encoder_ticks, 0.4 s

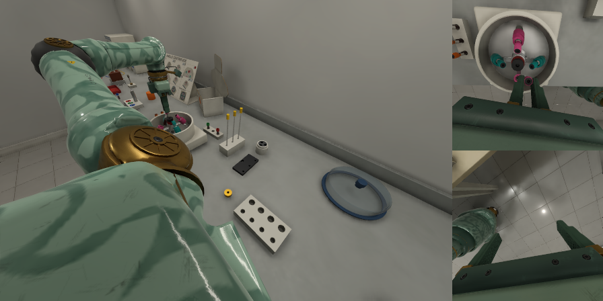R joints 92 31 80 94 48 132 8, 199 -677 197, 0 0 -100, 0 -100 0, 110. L joints 68 120 -74 73 142 -106 -5, 142 739 209, -5 -6 -100, 12 -99 5, 15. Torso joints 287. Base. Head 65 43. Camera 122 75 527, 31 66 -68, 91 -42 0
3089,2404,2958,3114,2593,3546,2142,110,2818,3413,1207,2879,3666,842,1987,15,287,0,0,2048,2786,2537

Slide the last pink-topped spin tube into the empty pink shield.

3089,2404,2958,3114,2593,3546,2142,110,2807,3390,1203,2813,3655,853,2016,10,287,0,0,2048,2786,2537
